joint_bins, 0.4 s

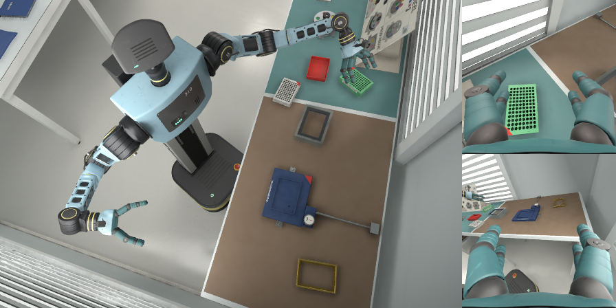R joints -39 19 77 129 123 -91 47, 270 -389 250, 71 63 -31, 60 -77 -20, 112, tips 19 -66 131, 19 66 131, -19 66 131, -19 -66 131. L joints 5 50 39 72 -104 78 -139, 484 616 140, 74 -21 -63, -22 -97 7, 101, tips 19 59 131, 19 -58 131, -19 -58 131, -19 58 131. Torso joints 726. Base. Camera 679 -215 1218, -32 19 -93, 74 66 -12

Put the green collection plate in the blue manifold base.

128 128 128 128 128 128 128 255 128 128 128 128 128 128 128 128 128 128 128 128 135 124 122 101 118 112 107 231 128 128 128 128 128 128 128 128 128 128 128 128 128 128 128 128
